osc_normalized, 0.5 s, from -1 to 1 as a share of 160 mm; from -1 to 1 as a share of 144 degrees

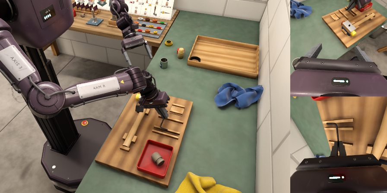R 571 -8 82, 47 8 -88, -88 5 -47, 4. L 363 244 146, 58 -49 -65, -64 -77 0, 110. Base. Camera 715 -612 825, -25 65 -71, 94 35 -1

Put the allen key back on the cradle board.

[0.011, -0.005, -0.126, -0.016, -0.005, 0.012, 0.99, 0.000, 0.000, 0.000, 0.000, 0.000, 0.000, -1.00, 0.000, 0.000, 0.000]
